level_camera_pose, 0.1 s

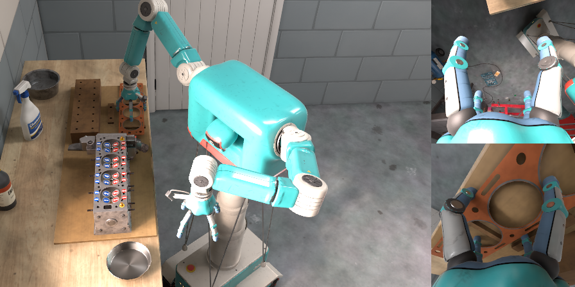R -285 1416 1739, 0 100 -1, -99 0 -13, 104, tips 0 -59 124, 79 0 120, 0 58 124, -77 0 121. L 37 1129 879, 0 100 0, -66 0 75, 126, tips 0 73 123, 73 0 123, 0 -73 123, -73 0 123. Base. Camera 1441, 5 68 73, 100 -8 0
R429854685500600499401500487104t500500500i500500500m500500500r500500500 L509782470500600500434500575126t500500500i500500500m500500500r500500500 B500500500

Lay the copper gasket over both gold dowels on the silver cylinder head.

R429852685499600499401499487090t500514500i495500502m500480500r501500500
